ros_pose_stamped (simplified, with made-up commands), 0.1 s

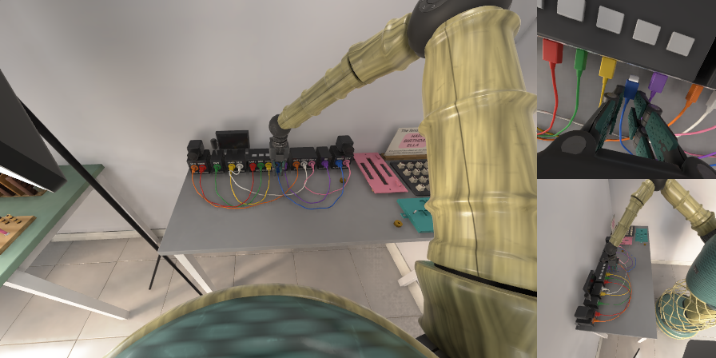R 772 -79 65, 3 0 -100, 0 -100 0, 19. Base. Camera 132 -4 645, 71 -3 -71, -5 -100 0
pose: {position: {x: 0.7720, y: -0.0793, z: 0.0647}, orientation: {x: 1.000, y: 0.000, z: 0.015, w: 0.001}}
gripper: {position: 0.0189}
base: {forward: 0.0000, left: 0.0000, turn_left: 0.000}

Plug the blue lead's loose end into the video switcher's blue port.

pose: {position: {x: 0.7787, y: -0.0772, z: 0.0645}, orientation: {x: 1.000, y: 0.000, z: 0.015, w: 0.001}}
gripper: {position: 0.0000}
